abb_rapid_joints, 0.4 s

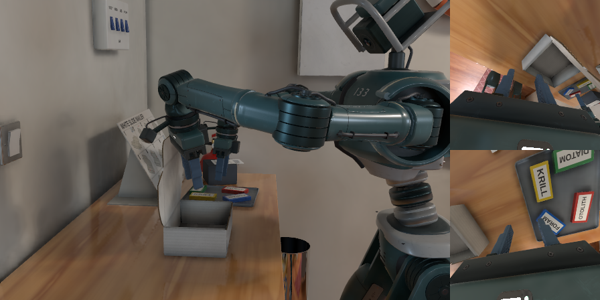R joints 83 60 -88 107 -100 83 -122, 464 -288 107, 12 -1 -99, -19 -98 -1, 52. L joints 95 41 -86 83 -71 94 -112, 500 178 212, -14 -24 -96, 42 -89 16, 44. Torso joints 433. Base. Camera 387 1220 480, 4 -98 -19, -100 -5 1
T_ROB_R: MoveAbsJ [83.3,60.4,-88.0,107.0,-99.9,83.3,-122.1], vmax, fine, tool0;
T_ROB_R: g_MoveTo 52.4;
T_ROB_L: MoveAbsJ [95.3,40.6,-86.4,83.2,-71.3,93.6,-111.6], vmax, fine, tool0;
T_ROB_L: g_MoveTo 43.7;
Set_torso [433.2];
Set_base [0.0,0.0,0.0];

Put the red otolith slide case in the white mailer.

T_ROB_R: MoveAbsJ [79.7,78.4,-87.1,109.6,-102.5,76.4,-130.1], vmax, fine, tool0;
T_ROB_L: MoveAbsJ [94.9,38.8,-81.6,68.8,-58.3,92.5,-90.9], vmax, fine, tool0;
Set_base [-0.1,-0.2,0.0];
